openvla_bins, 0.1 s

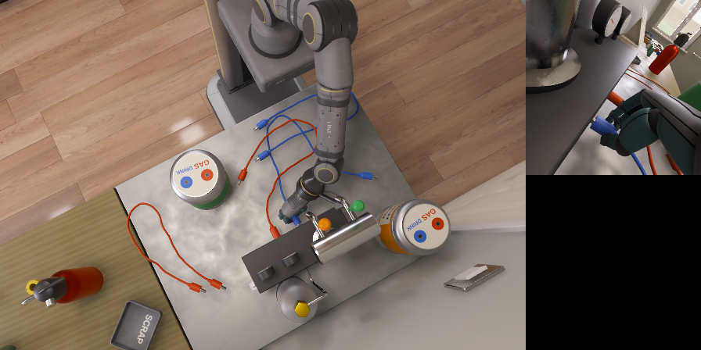R 83 112 1080, 11 38 92, -88 46 -9, 10, tips 9 26 103, 17 51 105, 3 47 106. Base. Camera 1146, 0 -17 -99

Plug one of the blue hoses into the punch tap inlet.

129 129 128 128 128 128 0 128 128 128 128 128 128 128 128 128 128 128 128
